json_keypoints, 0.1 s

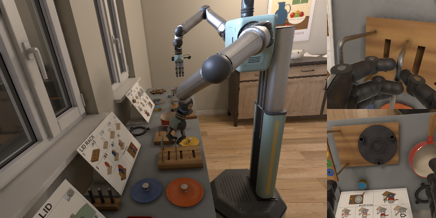R 439 -370 376, 0 0 -100, 0 100 0, 126, tips 0 -75 145, 23 74 147, 0 74 147, -23 74 147. L 501 249 128, 38 1 -92, -92 -5 -39, 0, tips 0 35 144, 23 8 132, 0 18 118, -23 8 132. Base. Camera 413 1145 686, 12 -92 -37, -99 -8 -11
{"right": {"points": [439.6, -370.3, 496.5, 439.4, -443.2, 376.4, 439.4, -297.1, 376.6], "thumb": [0.0, -75.3, 145.1], "index": [23.0, 73.6, 146.7], "middle": [0.0, 73.6, 146.7], "ring": [-23.0, 73.6, 146.7]}, "left": {"points": [454.8, 247.3, 238.5, 491.8, 248.6, 123.9, 510.2, 249.6, 131.6], "thumb": [0.0, 35.1, 144.0], "index": [23.0, 8.1, 131.9], "middle": [0.0, 18.0, 117.7], "ring": [-23.0, 8.1, 132.4]}, "base": [0.0, 0.0, 0.000]}

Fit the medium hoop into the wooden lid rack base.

{"right": {"points": [439.5, -370.0, 496.6, 439.3, -442.9, 376.6, 439.3, -296.8, 376.7]}, "left": {"points": [454.3, 247.4, 237.3, 491.1, 248.7, 122.6, 510.0, 249.8, 130.5], "thumb": [0.0, 35.3, 143.9], "index": [23.0, 7.1, 134.0], "middle": [0.0, 16.7, 118.8], "ring": [-23.0, 7.2, 135.2]}, "base": [0.0, -0.1, 0.000]}
